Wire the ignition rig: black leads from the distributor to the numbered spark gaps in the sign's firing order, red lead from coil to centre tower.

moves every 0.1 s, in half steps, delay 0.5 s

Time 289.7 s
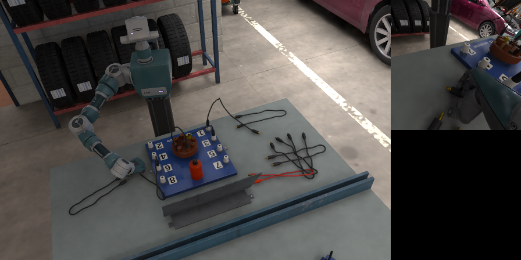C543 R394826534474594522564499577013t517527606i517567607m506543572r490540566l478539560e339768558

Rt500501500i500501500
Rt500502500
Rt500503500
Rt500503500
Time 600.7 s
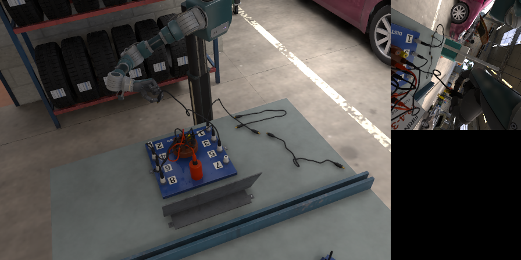C543 R439737564569534436566506575004t517532607i520557609m506545562r490543555l478542550e397731654

R504500501
hold
hold
R502500501
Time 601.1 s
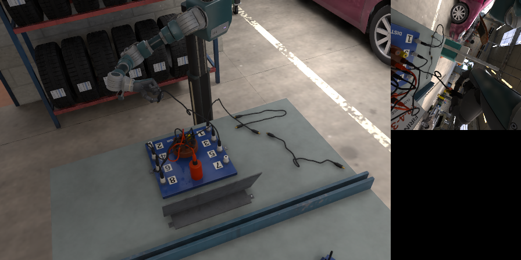C543 R439737563569534436566506575004t517532607i521558609m506545562r490543555l478542550e397731653

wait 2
R502502501
R502510501e500510494
R502524501e500524494
R500538502e501538496
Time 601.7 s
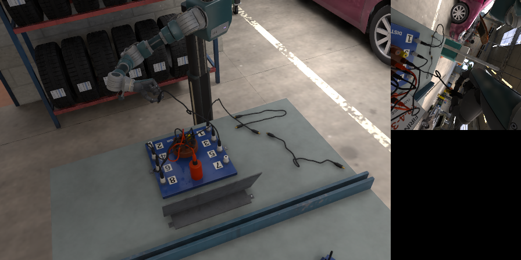C543 R439737563569534436566506575004t517532607i521558609m506545562r490543555l478542550e397731653

R500548502e501542496
R502552501t501503497e501546498
R502550501e501546496
R503546503e501546496
R503544503e501544496
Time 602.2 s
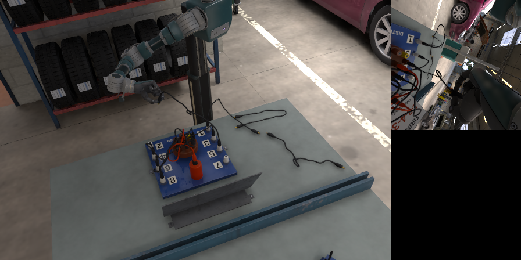C543 R439740563569534436566506575004t517532607i521558609m506545562r490543555l478542550e397733653

R502540501e500542494
R502542501e500544494
R502544501e500544494
R502544501e501544496
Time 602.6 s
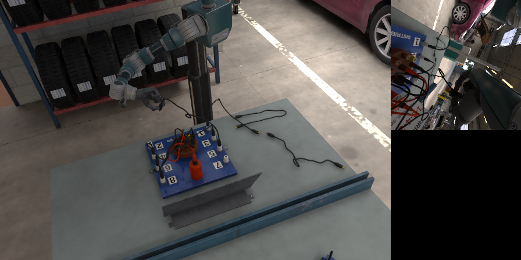C543 R439750563569534436566506575004t517532607i521557609m506545562r490543555l478542550e397742653

R502542501e501542496
R502542501t501504497e501542496
R502540501e501542496
R500540502e501542496
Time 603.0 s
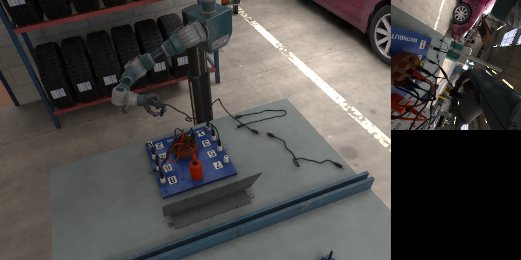C543 R439759563569534436566506575004t518532607i521557609m506545562r490543555l478542550e397751653

R500536502e500540494
R502528501e500536494
Re500522494
hold
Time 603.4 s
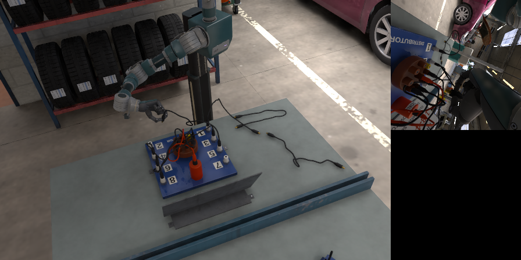C543 R439768563569534436566506575004t518532607i521557609m506545562r490543555l478542550e397760654

hold
Rt502504497
hold
hold
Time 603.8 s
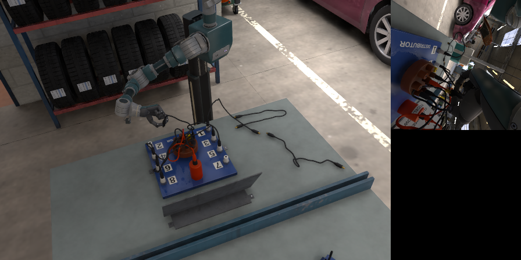C543 R439775563569534436566506575004t518532607i521557609m506545562r490543555l478542550e397769653

hold
hold
R505510495498504500500
R511524487498508499500e512526497
